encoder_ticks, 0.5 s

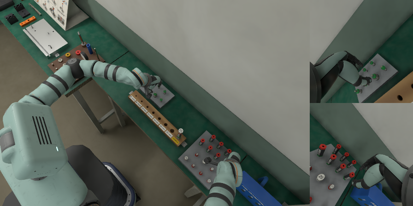R joints -48 140 36 87 119 -29 32, 587 -400 934, -2 0 -100, 100 0 -2, 21, tips 13 16 104, 13 62 105, 5 37 62. L joints 83 41 -61 89 76 -95 93, 626 77 910, 0 0 -100, -100 1 0, 24, tips 13 -14 104, 13 -65 106, 5 -37 62. Torso joints 188. Base. Camera 245 -326 1836, 31 33 -89, 72 -69 0
1498,3640,2453,3033,3404,1717,2408,21,13,16,104,13,62,105,5,37,62,2997,2511,1355,3063,2913,971,3107,24,13,-14,104,13,-65,106,5,-37,62,188,0,0,2048

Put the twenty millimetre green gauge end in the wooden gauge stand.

1402,3682,2481,2971,3416,1784,2364,22,13,16,104,12,63,105,4,37,62,2955,2499,1343,3043,2848,1026,3086,24,13,-14,104,13,-65,105,6,-37,62,188,0,0,2048
